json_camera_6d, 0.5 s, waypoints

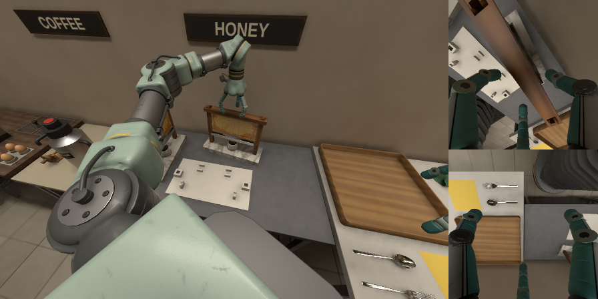R 435 113 273, 0 68 73, -75 -48 45, 142, tips 0 -82 147, 71 41 147, -71 41 147. L 46 -183 696, 0 67 74, 37 -69 62, 84, tips 0 50 147, 43 -25 147, -43 -25 147. Base. Head 41 47. Camera 676, 0 -68 -73
{"right": {"position": [0.435, 0.113, 0.273], "rotation": [-0.660, 0.551, -0.510, -0.751, -0.484, 0.450], "gripper": 0.142, "thumb": [0.000, -0.082, 0.147], "index": [0.071, 0.041, 0.147], "middle": [-0.071, 0.041, 0.147]}, "left": {"position": [0.046, -0.183, 0.696], "rotation": [-0.929, -0.276, 0.247, 0.371, -0.691, 0.620], "gripper": 0.084, "thumb": [0.000, 0.050, 0.147], "index": [0.043, -0.025, 0.147], "middle": [-0.043, -0.025, 0.147]}, "base": [0.000, 0.000, 0.000], "head": [0.722, 0.821]}

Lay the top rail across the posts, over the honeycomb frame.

{"right": {"position": [0.435, 0.114, 0.273], "rotation": [-0.660, 0.551, -0.510, -0.751, -0.485, 0.449], "gripper": 0.142, "thumb": [0.000, -0.082, 0.147], "index": [0.071, 0.041, 0.147], "middle": [-0.071, 0.041, 0.147]}, "left": {"position": [0.016, -0.176, 0.583], "rotation": [-0.928, -0.277, 0.247, 0.372, -0.691, 0.620], "gripper": 0.084, "thumb": [0.000, 0.050, 0.147], "index": [0.044, -0.025, 0.147], "middle": [-0.043, -0.025, 0.146]}, "base": [0.000, 0.000, 0.000], "head": [0.721, 0.821]}
